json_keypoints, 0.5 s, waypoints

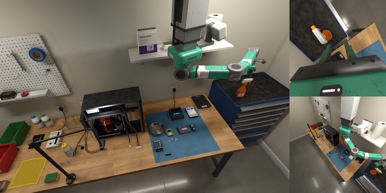R 637 -146 497, 16 -17 -97, -62 -78 3, 42. Base. Camera -621 -786 1297, 26 70 -67, 91 -41 -7
{"arm": {"points": [617.6, -126.3, 613.5, 655.7, -122.1, 495.7, 617.4, -170.3, 497.6]}, "base": [0.0, 0.0, 0.000]}

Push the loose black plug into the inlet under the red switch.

{"arm": {"points": [612.6, -130.8, 618.6, 649.6, -127.1, 500.4, 610.2, -174.4, 502.6]}, "base": [-0.3, 0.0, 0.000]}
